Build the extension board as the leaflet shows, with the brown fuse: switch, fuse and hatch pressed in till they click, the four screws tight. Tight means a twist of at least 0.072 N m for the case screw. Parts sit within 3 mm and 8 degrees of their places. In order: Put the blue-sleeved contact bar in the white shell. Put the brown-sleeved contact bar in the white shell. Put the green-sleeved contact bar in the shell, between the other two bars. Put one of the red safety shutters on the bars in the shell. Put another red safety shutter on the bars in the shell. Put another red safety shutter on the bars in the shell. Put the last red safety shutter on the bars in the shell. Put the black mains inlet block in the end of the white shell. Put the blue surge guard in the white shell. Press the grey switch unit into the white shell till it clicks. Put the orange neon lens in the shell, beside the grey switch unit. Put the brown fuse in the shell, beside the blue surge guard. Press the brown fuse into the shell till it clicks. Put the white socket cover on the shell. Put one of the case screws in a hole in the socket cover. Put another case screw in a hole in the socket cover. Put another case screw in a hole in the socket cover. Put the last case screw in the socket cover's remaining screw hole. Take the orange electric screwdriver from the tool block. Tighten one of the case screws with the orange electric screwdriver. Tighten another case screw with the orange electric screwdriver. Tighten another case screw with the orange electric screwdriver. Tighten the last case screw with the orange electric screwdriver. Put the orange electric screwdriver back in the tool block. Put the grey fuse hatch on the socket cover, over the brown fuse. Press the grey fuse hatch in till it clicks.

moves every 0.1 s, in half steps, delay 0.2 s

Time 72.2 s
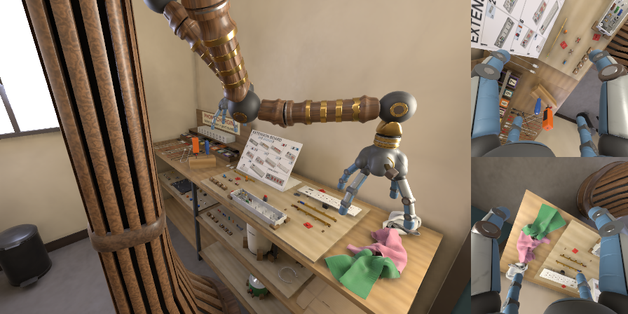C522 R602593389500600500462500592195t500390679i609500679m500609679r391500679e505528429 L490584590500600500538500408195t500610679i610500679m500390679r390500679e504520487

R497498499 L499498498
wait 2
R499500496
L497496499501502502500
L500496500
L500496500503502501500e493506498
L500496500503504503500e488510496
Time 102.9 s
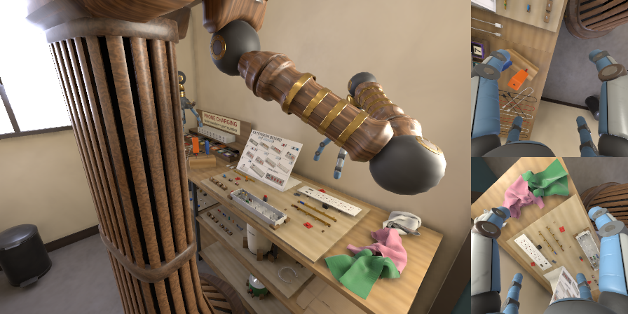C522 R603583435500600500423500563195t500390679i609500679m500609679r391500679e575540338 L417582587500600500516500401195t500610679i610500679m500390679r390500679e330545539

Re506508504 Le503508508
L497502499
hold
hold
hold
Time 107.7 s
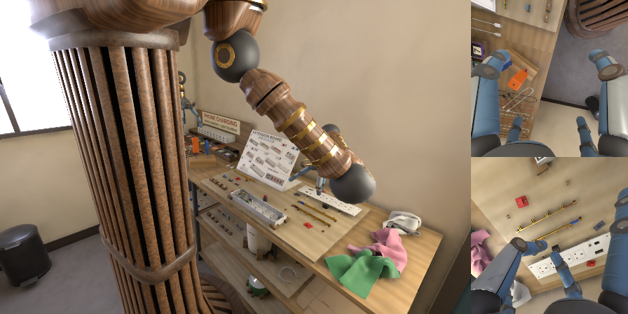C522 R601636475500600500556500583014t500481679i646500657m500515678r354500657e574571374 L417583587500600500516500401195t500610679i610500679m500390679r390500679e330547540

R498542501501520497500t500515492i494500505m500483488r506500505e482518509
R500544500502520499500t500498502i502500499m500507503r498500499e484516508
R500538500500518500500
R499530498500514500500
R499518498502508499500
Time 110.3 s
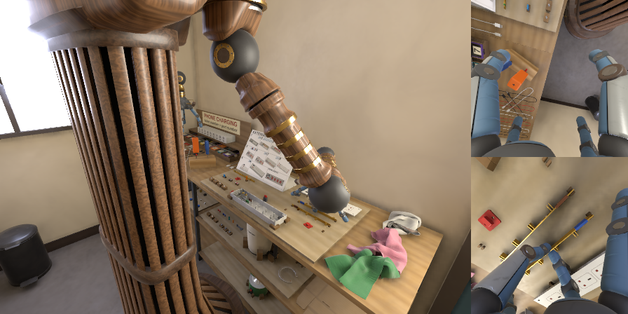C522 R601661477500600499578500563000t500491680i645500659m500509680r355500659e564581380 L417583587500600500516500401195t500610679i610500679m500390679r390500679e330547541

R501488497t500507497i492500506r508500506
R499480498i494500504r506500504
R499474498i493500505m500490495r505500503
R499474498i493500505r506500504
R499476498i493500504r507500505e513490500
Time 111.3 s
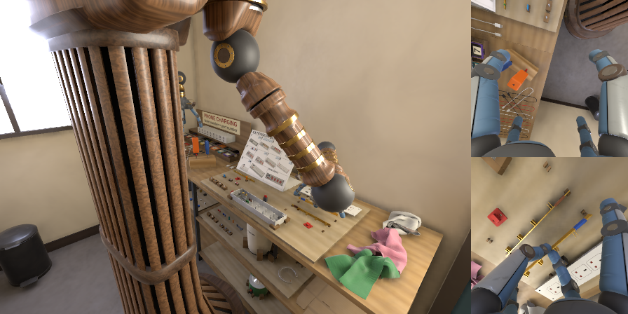C522 R601655477500600500578500563000t500492680i628500672m500509679r375500673e566579378 L417583587500600500516500401195t500610679i610500679m500390679r390500679e330547540

Ri497500501r504500502
R499496498
R493480498499500503500
R478464497497500503500
R446462498494500507500
R416468499491500510500
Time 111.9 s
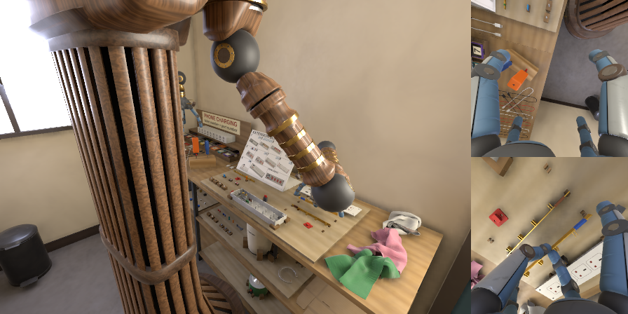C522 R601654476500600499578500563000t500492680i622500674m500509679r379500674e566579378 L417583587500600500516500401195t500610679i610500679m500390679r390500679e330547540

R399478498489500510500
R393486499487502511500e502502516
R393494499488502513500e533478514
R393498499488500513500e553462517
R393500499488500513500e556458526
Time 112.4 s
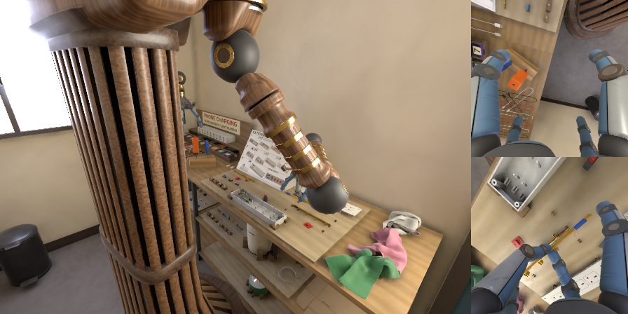C522 R578646476492599491578511562000t500492680i622500674m500509679r379500675e564581380 L417583587500600500516500401195t500610679i610500679m500390679r390500679e330547540

R393502499488500515500e555456535
R392506497488500515500e536474540
R392508497488500515500e502506540
R397518497488502515500e482524538
R408528498490502512500e496508542
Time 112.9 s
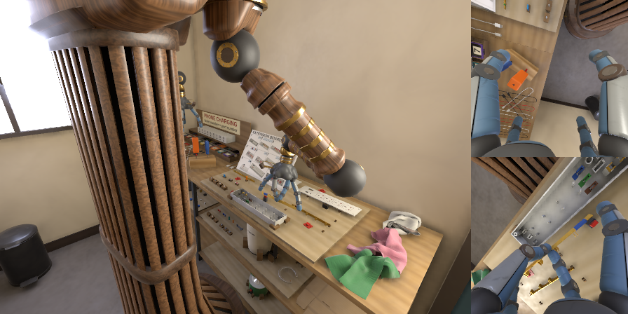C522 R549646476482596480576526560000t500492680i622500674m500509679r379500675e576572387 L417583587500600500516500401195t500610679i610500679m500390679r390500679e330547540

R439534497493500509500e503500533
R473534497t500506497i499500501m500490494e498504518
R490522497
R497508499
R499502498
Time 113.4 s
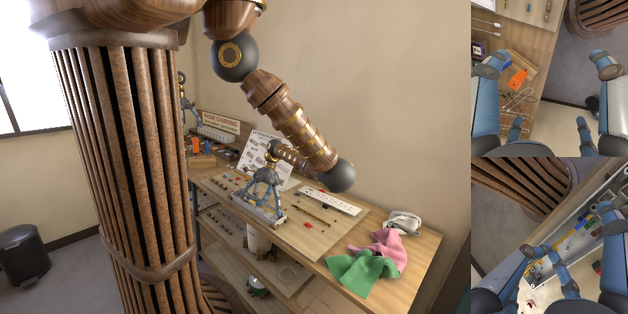C522 R529654475474593472573537557000t500492680i622500674m500509679r379500675e575575395 L417583587500600500516500401195t500610679i610500679m500390679r390500679e330547541

hold
hold
hold
hold
hold
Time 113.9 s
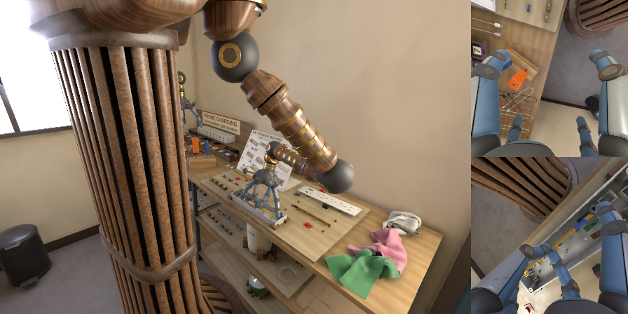C522 R528655476474593473573537557000t500492680i621500675m500508679r379500675e574575395 L417583587500600500516500401195t500610679i610500679m500390679r390500679e330547541

hold
R503498497
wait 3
R499504496501498502500
R499508496501496502500
R499508496
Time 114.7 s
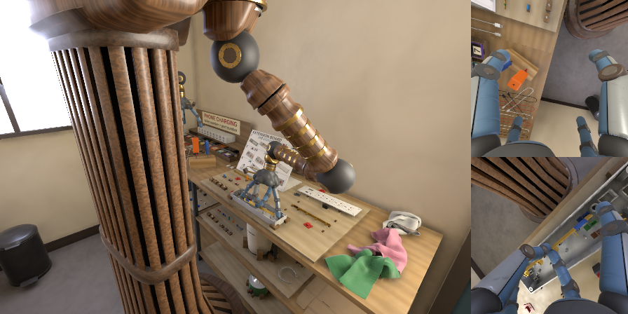C522 R529655475474593473573537557000t500492680i621500675m500509679r379500675e574575395 L417583587500600500516500401195t500610679i610500679m500390679r390500679e330547541

R499506498
R501504497
hold
R501500497502500499500
hold
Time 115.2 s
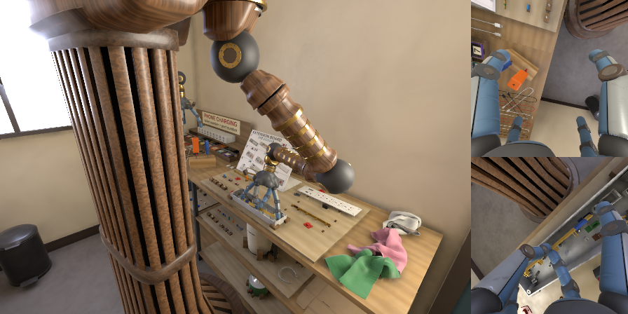C522 R528657475474592472572538558000t500492680i621500675m500508679r379500675e574575395 L417583587500600500516500401195t500610679i610500679m500390679r390500679e330547541

R499498498t500506497i501500499m500491495r499500500
Rt500505498i503500498m500493496r497500498
Rt500504498i506500497r494500497
R501500497i508500495m500494497r492500495
R501502497501500502500t500503498i509500495m500495497r491500495
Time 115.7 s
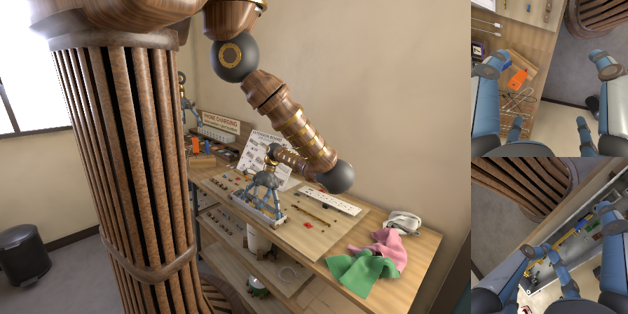C522 R528657475474593473572537558000t500492680i622500674m500509679r378500674e574575395 L417583587500600500516500401195t500610679i610500679m500390679r390500679e330547541

R501502496i508500495r492500495
R501502496503500501500i507500495r493500496
R499502496i506500496m500495498r495500496
R499502496i505500497m500496498r496500497
R501502497501502502500i504500497r497500497
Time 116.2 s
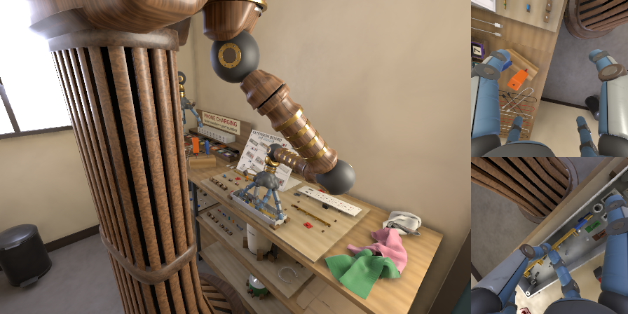C522 R528658475473593474572537559000t500491680i634500667m500509679r365500667e574575394 L417583587500600500516500401195t500610679i610500679m500390679r390500679e330547541

R501502497
R501502496503500501500i501500499r498500498
R501504496r498500499
Ri502500499r498500499
R499502498503502501500
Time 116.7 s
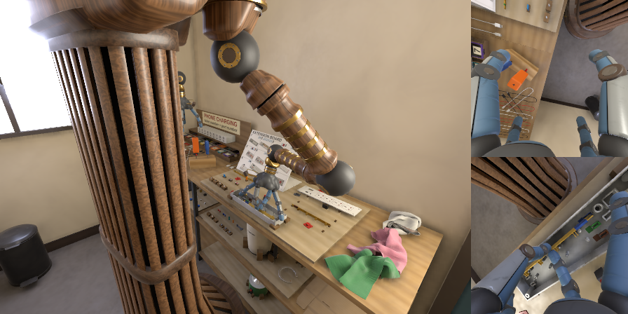C522 R528658475472593475572538559000t500491680i638500664m500509680r362500664e573576393 L417583587500600500516500401195t500610679i610500679m500390679r390500679e330547541

R499502496
R501502496i501500499
R501502496i502500498
R501502497501500502500
Ri499500500
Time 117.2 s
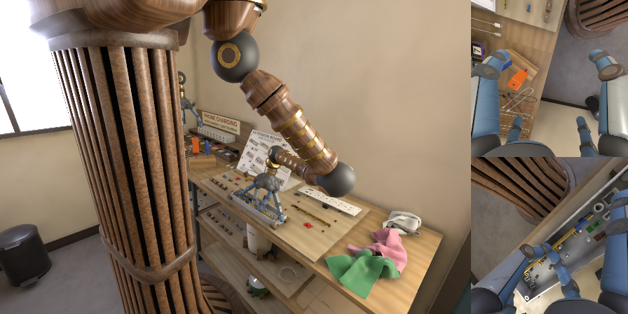C522 R528659475471593476572537559000t500491680i641500662m500509680r360500663e573576391 L417583587500600500516500401195t500610679i610500679m500390679r390500679e330547541

R501500497t500502499i499500501m500497499
Rt500501500m500499500
Rt500499500i501500500m500501500
Rm500502500
Rt500499499m500503500
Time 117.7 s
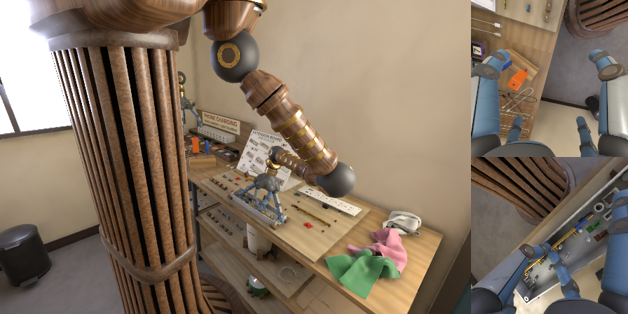C522 R528660475470593477572538559000t500490681i641500662m500509680r360500663e573576391 L417583587500600500516500401195t500610679i610500679m500390679r390500679e330547541

Rt500498500m500503500
Rt500497500i501500499m500504500
Rt500496500
Rt500495500m500506501
Rt500495501i503500498m500507502
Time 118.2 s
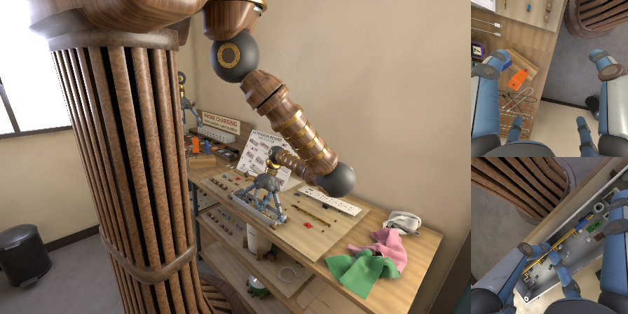C522 R528660475471593477572538559001t500490679i640500663m500510678r360500663e573576391 L417583587500600500516500401195t500610679i610500679m500390679r390500679e330547541

Rt500495502m500508503
Rt500496502i506500494m500506503r494500495
Rt500499501i503500497m500503502r496500497
Ri500500499m500502501r499500499
Ri498500502r501500501
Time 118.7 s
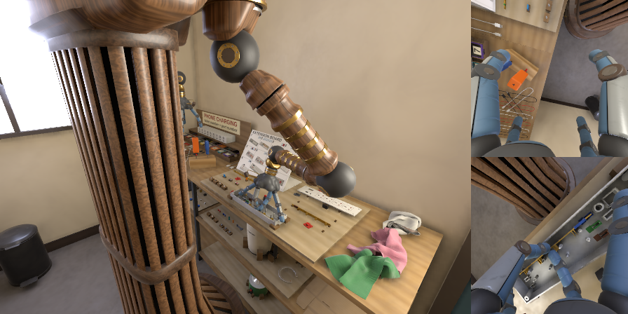C522 R528659475471593477572537559002t500489678i643500660m500510677r357500660e573576391 L417583587500600500516500401195t500610679i610500679m500390679r390500679e330547541

R499500498500500500500i497500502m500501500
R501496497502500495500i498500502r501500501
R501492497507500491500r501500500
R501488497509500488500m500501501
R501486497510502488500i505500496m500502502r496500496
R502490499512502485500r492500493
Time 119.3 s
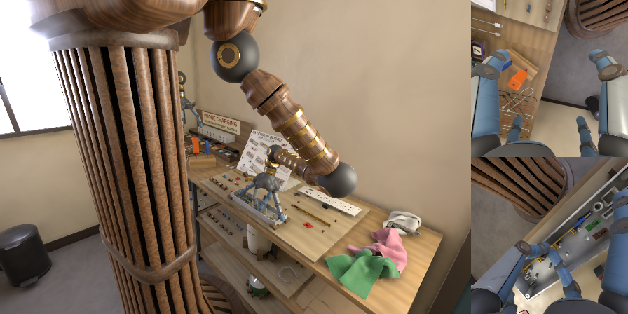C522 R529659475475595480573532560003t500488678i641500661m500511677r359500662e573575390 L417583587500600500516500401195t500610679i610500679m500390679r390500679e330547541

R503492501512500485500
R504494501513498484500r495500496
R504496501513500484500
R503498501513500483500
R503498501513500483500
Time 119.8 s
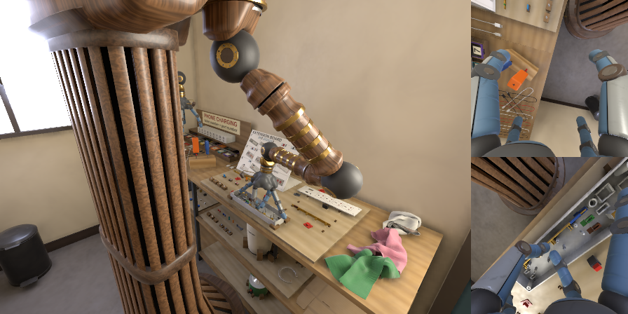C522 R530657476489599491577514562005t500488679i646500658m500513679r354500658e574574386 L417583587500600500516500401195t500610679i610500679m500390679r390500679e330547541

R501502497510500488500
R498506494506500493500
R498508494
R495504493
R496494495
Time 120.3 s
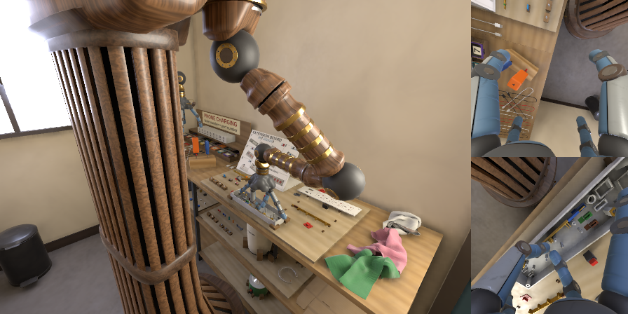C522 R530657476500600499578501563005t500488679i646500658m500513679r354500658e574573383 L417583587500600500516500401195t500610679i610500679m500390679r390500679e330547541

R499482496
R501476497
R501478497
R499488498
hold
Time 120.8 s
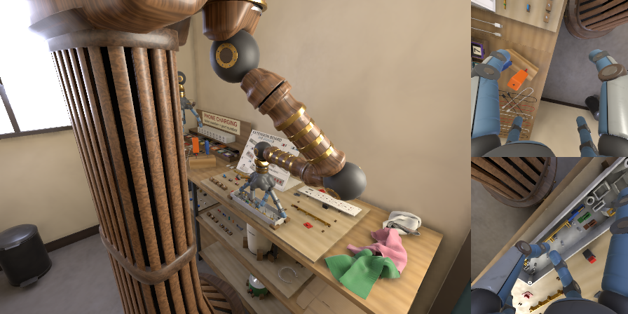C522 R530654476500600500578500563005t500488679i646500658m500513679r354500658e575573382 L417583587500600500516500401195t500610679i610500679m500390679r390500679e330547541

hold
hold
R503482497t500497500m500502499
R511466496
R545468490
R580482486
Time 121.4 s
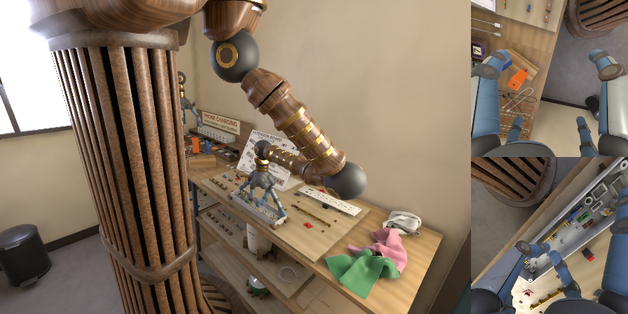C522 R530652476500600499578501563006t500487679i646500658m500513679r354500658e575572382 L417583587500600500516500401195t500610679i610500679m500390679r390500679e330547541

R598496483
R603504484e526458467
R605506483e525458470
R605506483e519464472
R603510484e516470475
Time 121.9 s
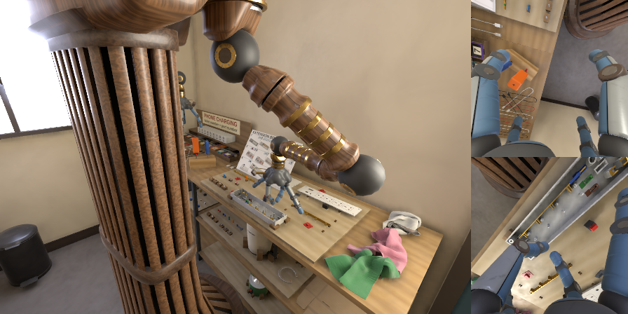C522 R550648473500600499578501563010t500485679i646500658m500515678r354500658e582563375 L417583587500600500516500401195t500610679i610500679m500390679r390500679e330547541

R603510484e514472480
R600510483e513474484
R592510483e511478490
R570512487e509486495
R544510492e504494499
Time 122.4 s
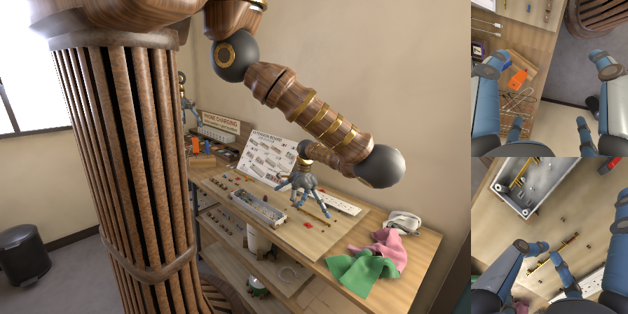C522 R579651469499600499578501563010t500485679i646500658m500515678r354500658e586554368 L417583587500600500516500401195t500610679i610500679m500390679r390500679e330547540

R519506495e503498501
R508500497
hold
hold
hold
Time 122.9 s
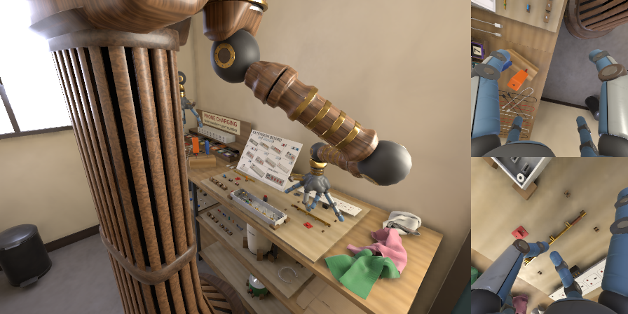C522 R590653467499600500578501563010t500485679i646500658m500515678r354500658e587552368 L417583587500600500516500401195t500610679i610500679m500390679r390500679e330547540

hold
hold
R497500499
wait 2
R499498498
hold
R499500498
R500512500
R500524500502500499500
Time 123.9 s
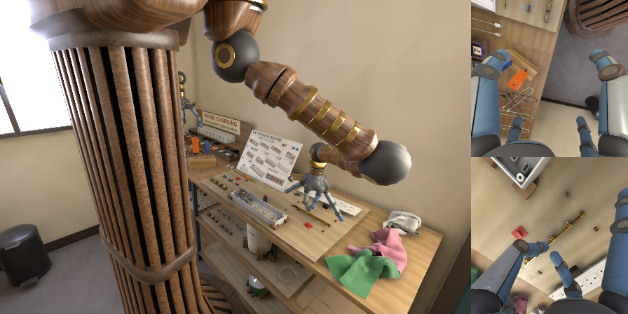C522 R590653467500600499578501563010t500485679i646500658m500515678r354500658e587552368 L417583587500600500516500401195t500610679i610500679m500390679r390500679e330547541

R500530500
R499530498
R499524498
R499516498
hold
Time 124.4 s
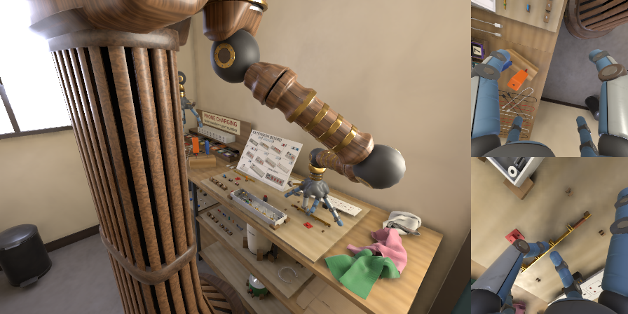C522 R590660468500600500578500563010t500485679i646500658m500515678r354500658e586555369 L417583587500600500516500401195t500610679i610500679m500390679r390500679e330547541

hold
Rt500502500m500498500
Rt500504500m500496500
R499500498t500504500
Rt500505500m500496500
Rt500504500m500496500
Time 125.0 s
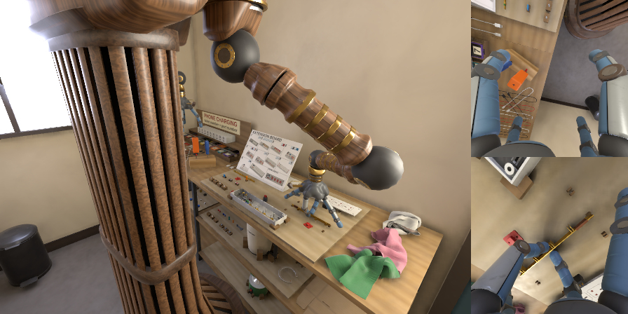C522 R590661468500600500578500563007t500487679i646500658m500513678r354500658e585556369 L417583587500600500516500401195t500610679i610500679m500390679r390500679e330547540

Rt500505500m500496500
Rt500501499m500498499
Rt500503497i496500503m500494496r503500503
Rt500504497i493500506m500493495r507500506
R499494498t500506497i492500506m500492496r507500506
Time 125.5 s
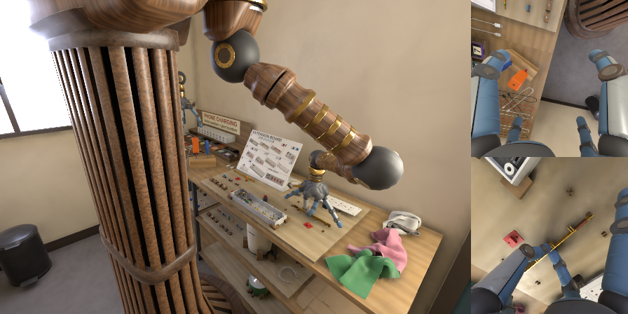C522 R590661468500600500578500563000t500492679i646500658m500510680r354500658e585556369 L417583587500600500516500401195t500610679i610500679m500390679r390500679e330547541

R499486498i492500506r508500506
R499478498i492500506r508500506
R499474498i492500505r508500506
R499474498i492500505r508500505e511484502
R501478497i492500505r506500504
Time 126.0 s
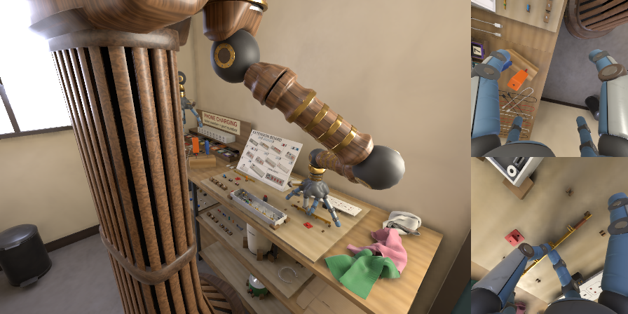C522 R590659468500600500578500563000t500492679i636500666m500509679r364500666e585556368 L417583587500600500516500401195t500610679i610500679m500390679r390500679e330547541

R500486500i493500504
R500492500i493500504r505500502
hold
hold
Rr503500502
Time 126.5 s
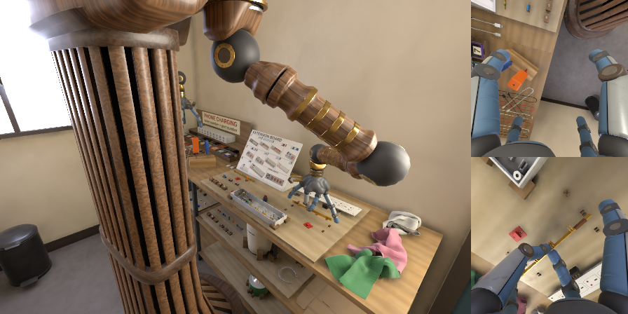C522 R590655468500600500578500563000t500492679i624500673m500509679r373500672e587553368 L417583587500600500516500401195t500610679i610500679m500390679r390500679e330547540

hold
R497496499
R491480499501500497500
R481464501502500495500
R453460506505500492500
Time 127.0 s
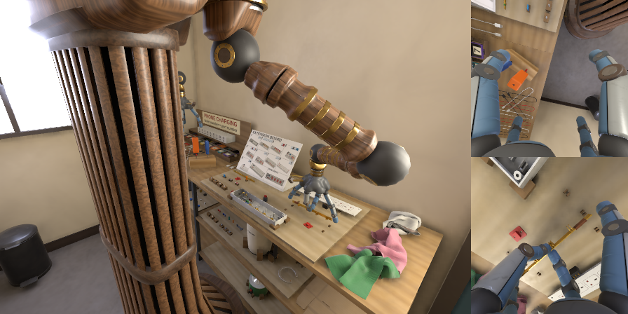C522 R590654468500600500578500563000t500492679i622500674m500509679r378500674e587553368 L417583587500600500516500401195t500610679i610500679m500390679r390500679e330547540

R422466514509500488500
R402478519508500486500
R396488519508500486500e483534517
R394496520510498486500e481536524
R395500521510498486500
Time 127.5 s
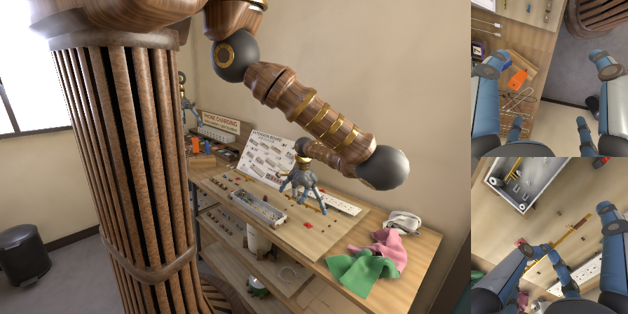C522 R575646471509599506577490562000t500492679i622500674m500509679r379500675e584555366 L417583586500600500516500401195t500610679i610500679m500390679r390500679e330547540

R394504520510500486500
R396508519510500486500
R402520517510498486500
R412532515508498486500
R444536510505500490500
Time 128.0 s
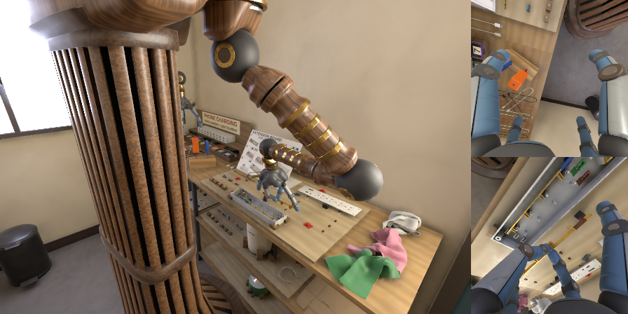C522 R550646476521597514575475561000t500492679i622500674m500509679r379500675e577568374 L417583587500600500516500401195t500610679i610500679m500390679r390500679e330547541

R475532503
R493522498
hold
hold
R501500497
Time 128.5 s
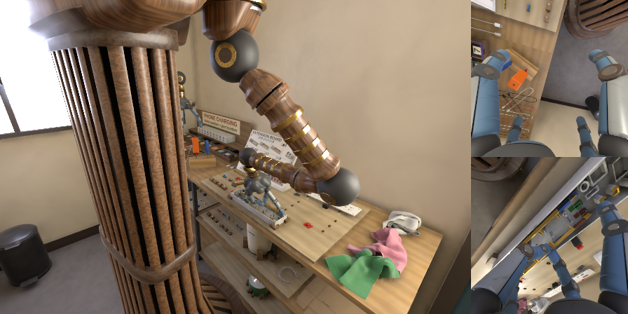C522 R534654480529594518572466560000t500492679i622500674m500509679r379500675e570576381 L417583587500600500516500401195t500610679i610500679m500390679r390500679e330547541

hold
hold
R499504496502502499500
R496508495501504497500
R496508495
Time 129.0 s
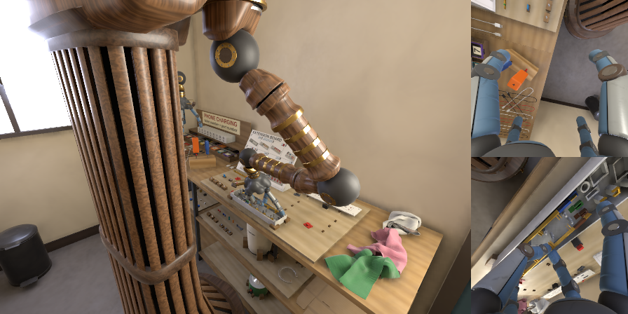C522 R534655480529594518572466560000t500492679i622500674m500509679r379500675e570576380 L417583587500600500516500401195t500610679i610500679m500390679r390500679e330547541

R499506496
R501504497
hold
hold
Rt500504498i500499500m500494496r499500499
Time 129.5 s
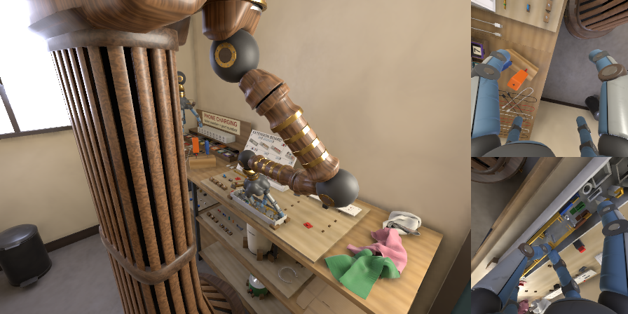C522 R533656479530594519573465559000t500492679i623501674m500509679r379500675e570577380 L417583587500600500516500401195t500610679i610500679m500390679r390500679e330547541

Rt500503498i503499499m500495497r496500498
R501502497t500502499i506499497m500496498r493500496
R501504497i507500496m500497498r491500495
R501504497500500500500t500502499i509500495r492500495
R500504500i510500494m500498499r493500495
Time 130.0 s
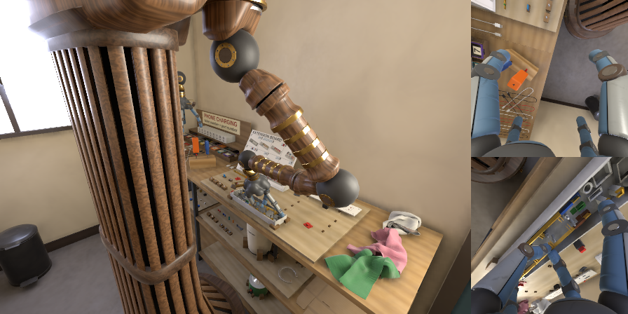C522 R534657479530594519573465559000t500491679i624500673m500509679r375500673e570577380 L417583587500600500516500401195t500610679i610500679m500390679r390500679e330547541

R500504500500498500500i509499494r494500496
Rt500502499i506499495r495500496
R501502497500500500500i504499496r496500497
R501502497i504500497r497500497
R501502497503500501500r497500498
